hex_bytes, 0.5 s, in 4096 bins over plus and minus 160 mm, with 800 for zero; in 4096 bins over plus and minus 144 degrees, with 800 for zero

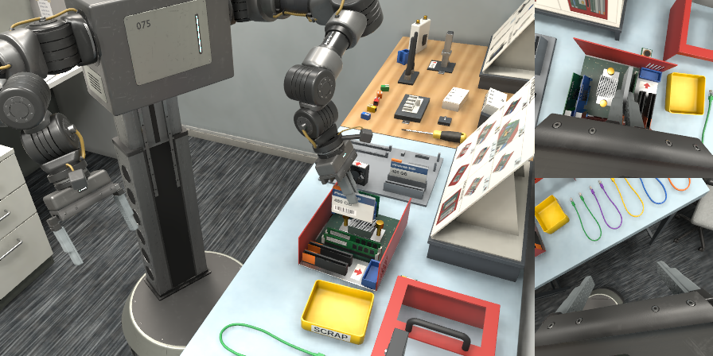R -322 624 690, 35 88 -31, -66 0 -75, 110. L 173 705 905, 41 89 -21, -46 1 -89, 6. Base. Camera 857, -2 58 81, 100 3 0

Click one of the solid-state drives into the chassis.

800800800800800800000630C179477FA7FC803FFF800800800
